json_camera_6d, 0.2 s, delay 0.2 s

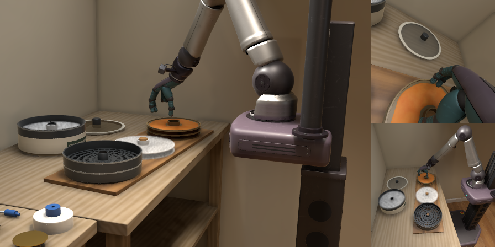R -85 -46 1803, -2 97 24, -73 -18 66, 71, tips 15 4 124, 24 89 125, 6 90 125, -10 41 66, -22 39 59. Base. Camera 1344, 2 -97 -24
{"arm": {"position": [-0.085, -0.046, 1.803], "rotation": [-0.682, 0.161, -0.713, -0.731, -0.178, 0.659], "gripper": 0.071, "thumb": [0.015, 0.004, 0.124], "index": [0.024, 0.089, 0.125], "middle": [0.006, 0.090, 0.125], "ring": [-0.010, 0.041, 0.066], "little": [-0.022, 0.039, 0.059]}, "base": [0.000, 0.000, 0.000]}

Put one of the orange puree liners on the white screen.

{"arm": {"position": [-0.043, -0.036, 1.824], "rotation": [-0.716, 0.152, -0.682, -0.698, -0.184, 0.692], "gripper": 0.071, "thumb": [0.015, 0.003, 0.124], "index": [0.024, 0.090, 0.125], "middle": [0.006, 0.090, 0.126], "ring": [-0.010, 0.040, 0.066], "little": [-0.022, 0.039, 0.060]}, "base": [0.000, 0.000, 0.000]}
